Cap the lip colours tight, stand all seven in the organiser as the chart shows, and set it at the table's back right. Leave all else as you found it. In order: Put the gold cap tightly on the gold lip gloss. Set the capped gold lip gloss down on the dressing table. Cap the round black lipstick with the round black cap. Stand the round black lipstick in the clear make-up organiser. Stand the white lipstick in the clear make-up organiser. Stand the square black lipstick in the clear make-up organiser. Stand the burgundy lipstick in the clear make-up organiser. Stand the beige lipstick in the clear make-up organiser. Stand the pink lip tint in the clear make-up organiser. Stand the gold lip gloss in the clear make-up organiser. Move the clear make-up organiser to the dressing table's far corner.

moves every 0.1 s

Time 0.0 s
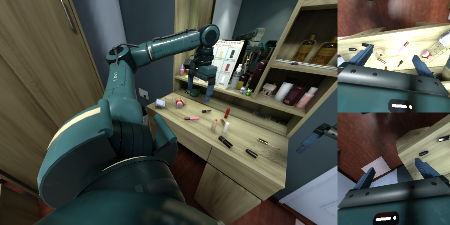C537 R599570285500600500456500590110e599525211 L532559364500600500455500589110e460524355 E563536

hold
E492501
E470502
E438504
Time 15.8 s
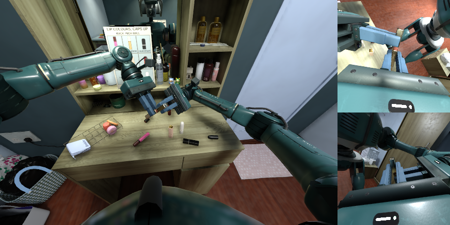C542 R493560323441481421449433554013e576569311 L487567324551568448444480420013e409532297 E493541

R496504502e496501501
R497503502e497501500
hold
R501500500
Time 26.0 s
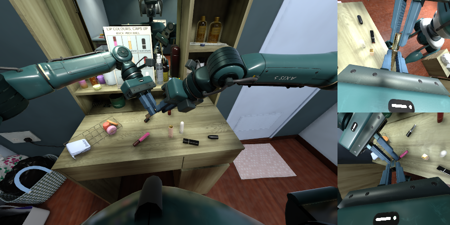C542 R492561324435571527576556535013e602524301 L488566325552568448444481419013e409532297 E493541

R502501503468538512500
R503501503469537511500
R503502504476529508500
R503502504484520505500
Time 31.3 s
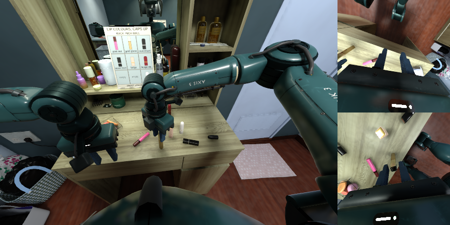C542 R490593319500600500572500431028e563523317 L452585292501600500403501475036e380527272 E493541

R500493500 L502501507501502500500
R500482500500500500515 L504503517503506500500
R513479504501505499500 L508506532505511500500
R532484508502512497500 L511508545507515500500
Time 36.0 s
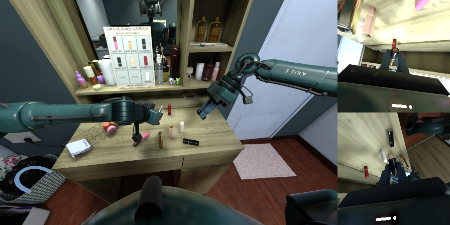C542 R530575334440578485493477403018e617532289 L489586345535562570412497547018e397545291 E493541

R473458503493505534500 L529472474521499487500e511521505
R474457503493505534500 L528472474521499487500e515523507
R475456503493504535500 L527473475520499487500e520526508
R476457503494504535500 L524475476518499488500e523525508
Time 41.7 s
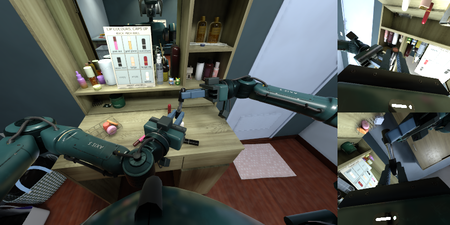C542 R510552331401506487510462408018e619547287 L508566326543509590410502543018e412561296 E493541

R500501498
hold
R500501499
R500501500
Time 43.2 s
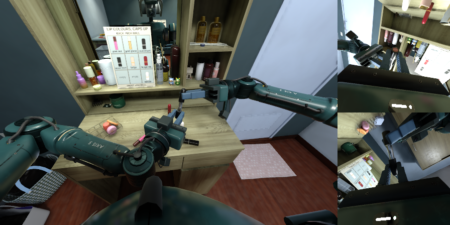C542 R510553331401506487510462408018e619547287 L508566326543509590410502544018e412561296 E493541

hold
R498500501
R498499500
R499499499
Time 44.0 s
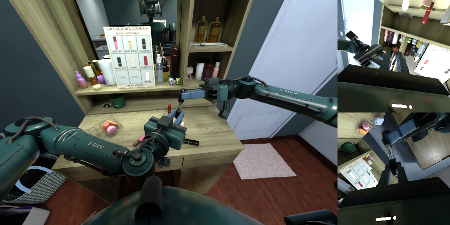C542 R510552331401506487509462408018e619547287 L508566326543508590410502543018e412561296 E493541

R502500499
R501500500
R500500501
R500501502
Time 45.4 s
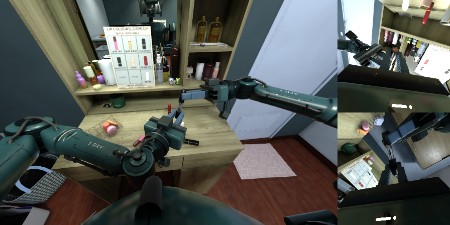C542 R510553331401506487510462408018e619547286 L508566326544508590410502544018e412561296 E493541

R496514495499500500500
R496517494
R496515493
R497514493
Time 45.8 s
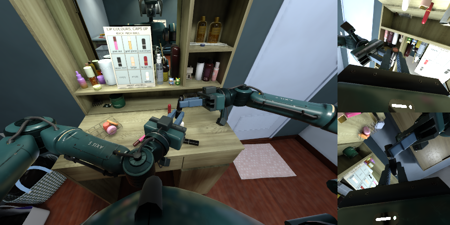C542 R509559328401505487510461409018e619549286 L508566326543509590410502543018e412561296 E493541

R497512495
R497513494
R497513494
R498507496
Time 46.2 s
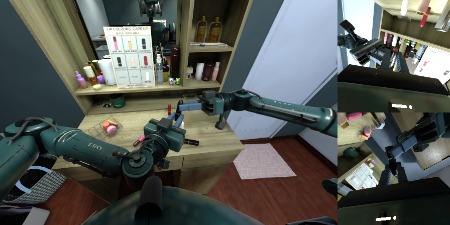C542 R508562327401504488509461408018e619551285 L508568325543511589410502543018e412562296 E493541

R499500499
R499496501
R500494502500499498512
R500496502
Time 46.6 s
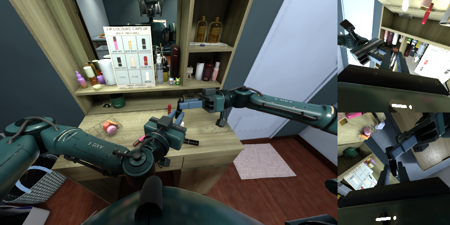C542 R508560328401506487510461408028e619550286 L508566326543509590410502543018e412561296 E493541

hold
hold
R500499500500499498500
R500499500501496491500
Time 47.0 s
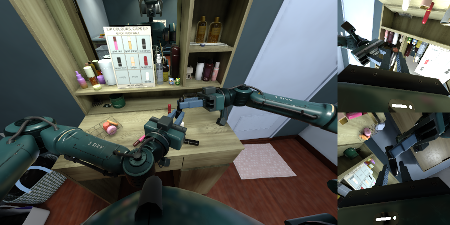C542 R508559328401508486510461409030e619549286 L508566326544508590410502544018e412561296 E493541

R501499500502492483500
R502500500502489476500
R502500501503488472500
R502500501504488469500
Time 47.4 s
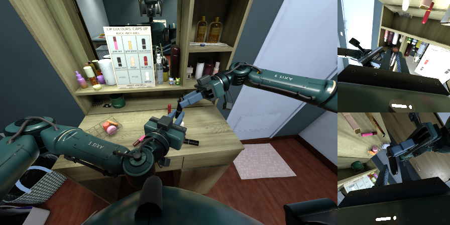C542 R509559328411537474510460409030e614539293 L508566326544508590410502544018e412561296 E493541

R502500501504487469500
R502500501503487469500
R502500501503487470500e462463522
R502499501504487470500
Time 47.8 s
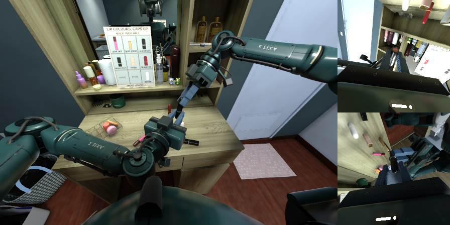C542 R510559329447576461510460409030e600524303 L508566326543508590410502543018e412561296 E493541

R503499500504487471500
R502500500503489474500
R501500501502491480470
R501499501501495489500
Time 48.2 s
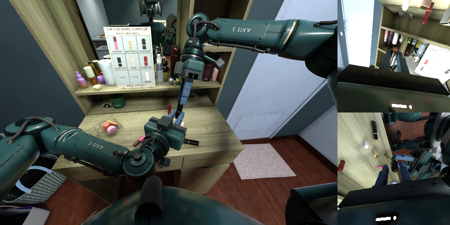C542 R511559329482589459510460409026e584514309 L508566326543508590410502543018e412561296 E493541

R501500500
R501500500501500499500
hold
hold
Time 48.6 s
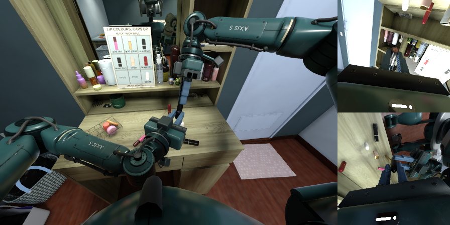C542 R511558329483590460510461409018e582513309 L508566326543509590410502543018e412561296 E493541

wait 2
R499502500
R499504499
R499506498
R499507497
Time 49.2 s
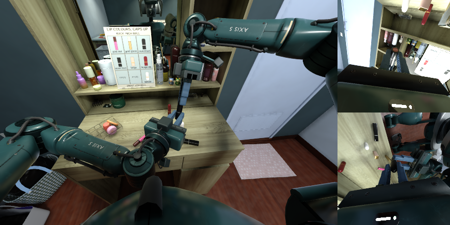C542 R511559329483590460510461409018e582513309 L508567326543510590410502543018e412562296 E493541

R498508497
R498509496
R498510496
R498511495
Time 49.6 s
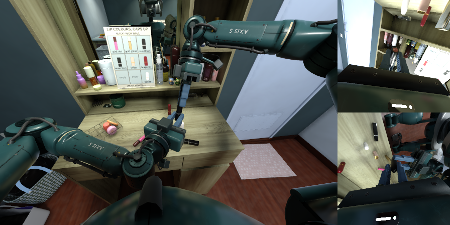C542 R510560328483590460509461408018e582513309 L508568325543511590410502543018e412562296 E493541

R500499501 L500499500500500500500
hold
hold
hold
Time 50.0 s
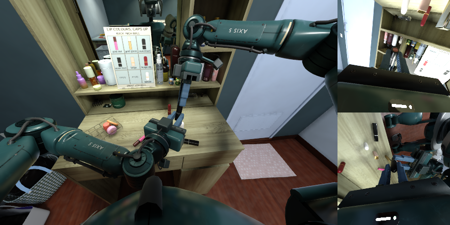C542 R510560328484590460510461409018e582513309 L508568325543511590410502543018e412562296 E493541

L500500500
hold
hold
hold
R500499500
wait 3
R499504499
R499508497
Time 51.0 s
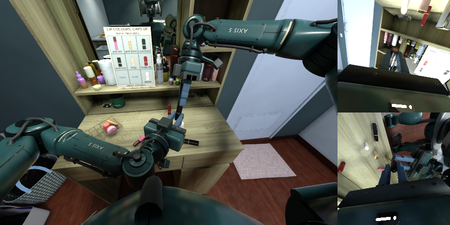C542 R510560328483590460510461408018e582513309 L508568325543511590410502543018e412562296 E493541

R498510495
R498511494
R498512494
R497513494
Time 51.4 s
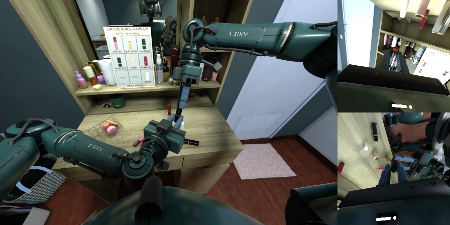C542 R510562327483590460509461408018e583514309 L508570325543513589410502543018e412563296 E493541

R497513494
R497513494
R498512494
hold
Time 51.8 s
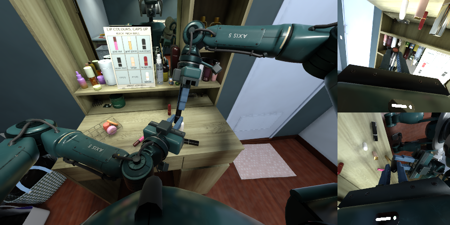C542 R510563327482590460509461408018e583514309 L507571324543514589410502543018e412563296 E493541

hold
R499505497
R500499500499499498500
R501496502
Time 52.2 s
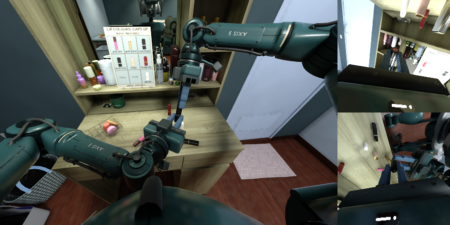C542 R510561328483590460509461408018e583514309 L508569325543513589410503543018e412562296 E493541

R501495502
R501496501
R501497501
hold
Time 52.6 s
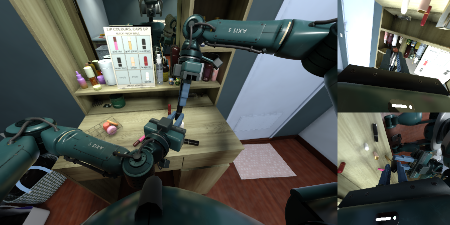C542 R510560328484590459509460409018e582513309 L508568325543511590410502543018e412562296 E493541

hold
hold
R500498501
R500496502 L500500500501500499500
hold
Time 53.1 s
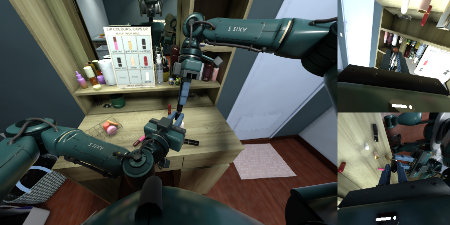C542 R511559329484590459510460409018e581513309 L508568326543510590410502543018e412562296 E493541

hold
R500502499
R500504498
R499506497 L500499500501500500500
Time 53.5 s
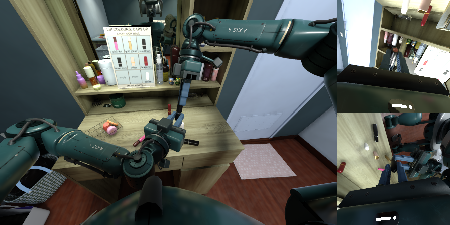C542 R510560328484590459509460409018e582513309 L508568325543510590410502543018e412562296 E493541

R499506497 L501497501
R499506497499499500500 L501495502502500499500
R499506497 L502492503
R498508496 L502491504503500498500
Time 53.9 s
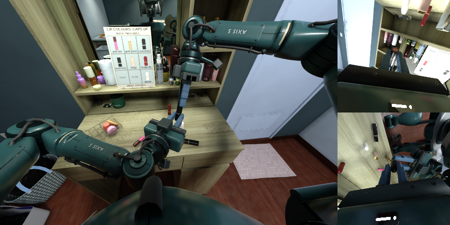C542 R510560328484590459510460409018e582514309 L508568325543510590410502543018e412563296 E493541

R498508495 L502489504
R498509495
hold
L502490504504500498500
hold
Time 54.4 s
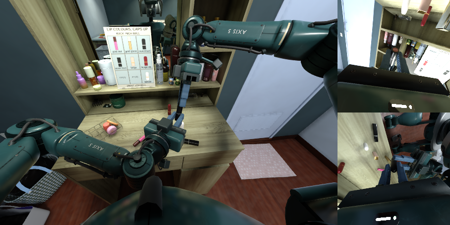C542 R510560328485590459510460409018e582514309 L508568325543510590410502543018e412563296 E493541

hold
L502489505504500498507
hold
hold
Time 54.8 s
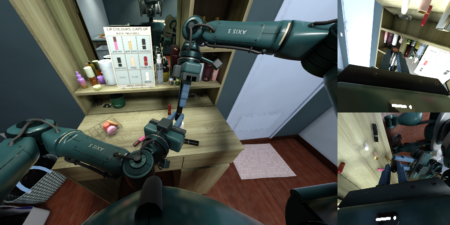C542 R510560328484590459510461409018e582514309 L508568325543509590410502543019e412563296 E493541

L502489504
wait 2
R498507497 L502491503503500498500
R499505498 L501493503502500499500
R499503499 L501496502501500499500
R500502499500500500500 L501498501501500500500
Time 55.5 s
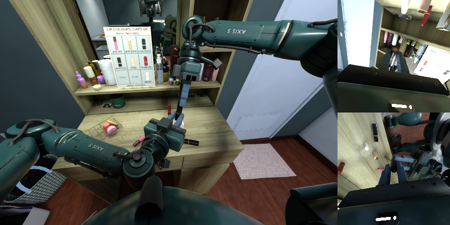C542 R510560328485590459510460409018e581514309 L508568325543510590410502543019e412563296 E493541

R500500500 L500499500500500500500e501497501
L500500500e500497501
R500499501
R500500500
hold
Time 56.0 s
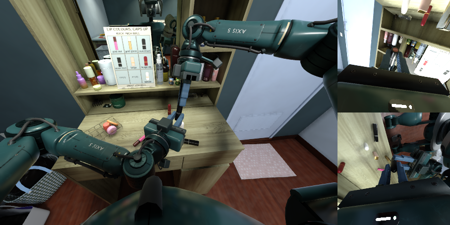C542 R510560328485590459510460409018e581513309 L508568326543510590410502543019e412562296 E493541

hold
R500498501
R501496502
R500498501
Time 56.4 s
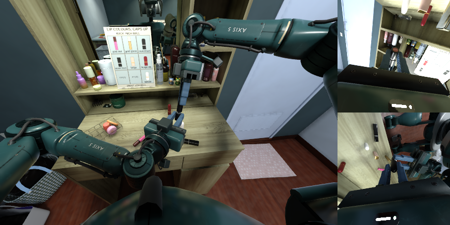C542 R511559329485590459510460409018e581513309 L508568326543510590410502543019e412562296 E493541

R499503498 L500499500
R499506497 L500497501501500500500
R499507497 L501495502502500499500
R499508496499500500500 L502492503503500498500
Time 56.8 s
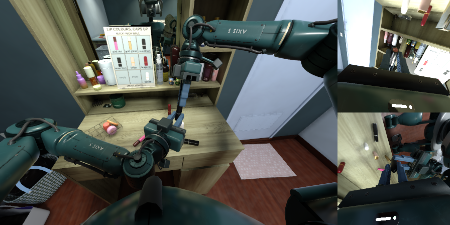C542 R510560328484590460510461409018e582514309 L508568326543510590410502543019e412562296 E493541

R498509495 L502490503
R498509495 L502488504504500498500
R498510495
L503488505
R498510495
R498508496 L502490504
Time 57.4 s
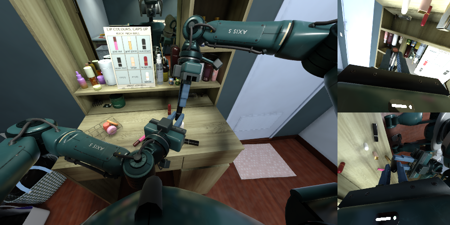C542 R510560328484590460510461409018e582514309 L508568325543510590410503543019e412563296 E493541

R498507497 L501492503503500499500
hold
R499506497
R499506497
hold
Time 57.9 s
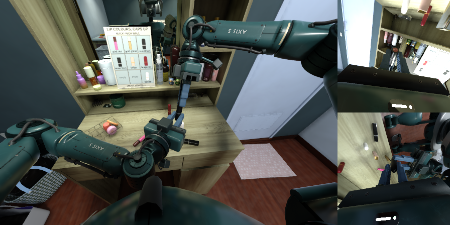C542 R510560328484590459510460409018e582514309 L508568325543510590410503543019e412563296 E493541

L502493503503500499523
hold
hold
hold
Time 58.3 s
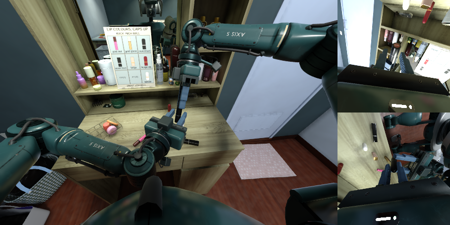C542 R510562327485590458510460409018e582514310 L509566326543508590410502543034e412562296 E493541

hold
hold
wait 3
B500501500
R500500500 B501503500
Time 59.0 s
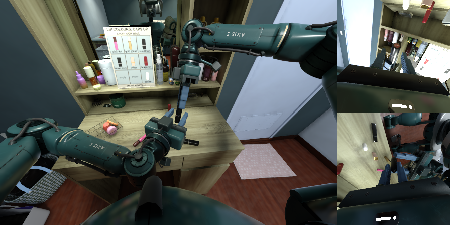C542 R510562327484590458510460409018e582514310 L509566326543507590410502543042e412562296 E493541

B501504500
L499500500 B501506500
B502507500
B502508500
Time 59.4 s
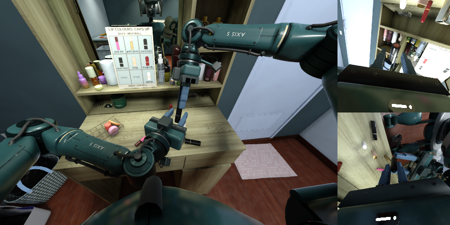C542 R510562327484590459510460409018e582514310 L508566326543507590410502543042e412562296 E493541

B502508500
B502509500
B503510499
B503510499
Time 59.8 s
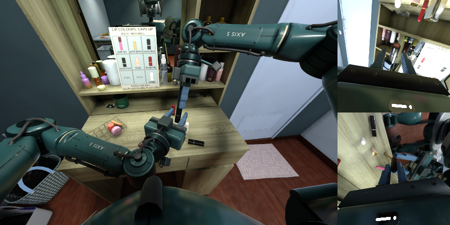C542 R510562327484590459510460409018e582514310 L508566326543507590410502543042e412562296 E493541

B503510500
B502510500
B502510500
B502510500
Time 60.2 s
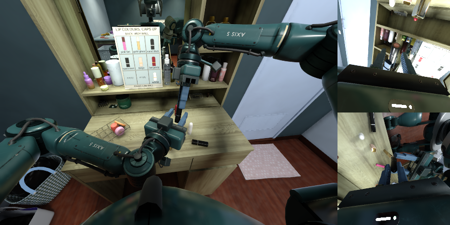C542 R510562327485590459510460409018e582514310 L508566326543507590410502543042e412562296 E493541

B503509500
B502508500
B502507500
B501506500
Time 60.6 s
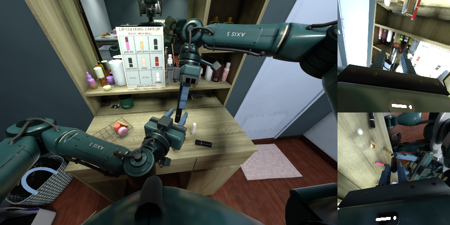C542 R510562327485590458510460409018e582514310 L508566326543507590410502543042e412562296 E493541

B501505500
hold
B501502500
hold
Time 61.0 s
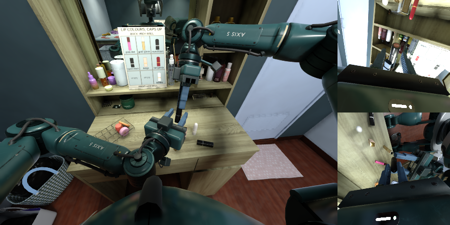C542 R510562327484590459510460409018e582514310 L508566326543507590410502543042e412562296 E493541

hold
B500502500
B501504500
B502506500
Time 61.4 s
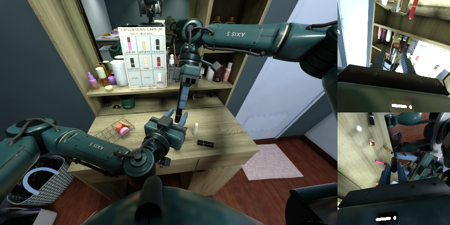C542 R510562327484590459510460409018e582514310 L508566326543507590410502543042e412562296 E493541

B502507499
B502508499
B502508500
B502509500
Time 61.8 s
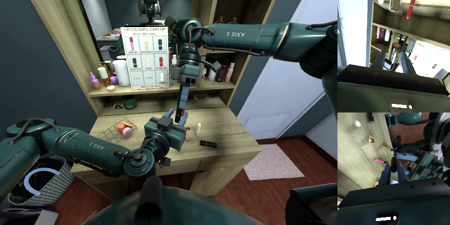C542 R510562327484590459510460409018e581514310 L508566326543507590410502543042e412562296 E493541

B502510500
B503510500
B503510500
B503510500
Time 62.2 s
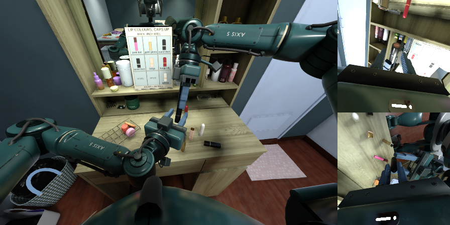C542 R510562327484590459510460409018e582514310 L508566326543507590410502543042e412562296 E493541

B502510500
B502510500
B502509499
B502508499
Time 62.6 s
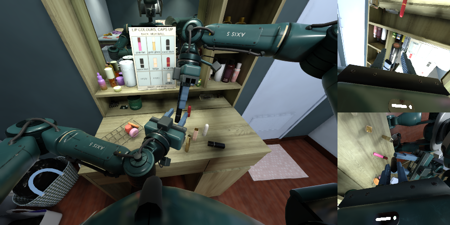C542 R510562327485590459510460409018e582514310 L508566326543507590410502543042e412562296 E493541

B502507500
B502506500
B501504500
B501503500
